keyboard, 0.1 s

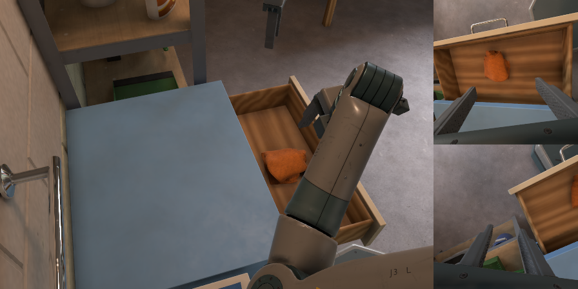R 157 652 898, 0 100 0, -32 0 -95, 50. L 213 647 496, -9 95 29, 28 31 -91, 115. Base. Camera 1604, 0 79 62, 100 0 0

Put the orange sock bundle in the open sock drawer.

esc
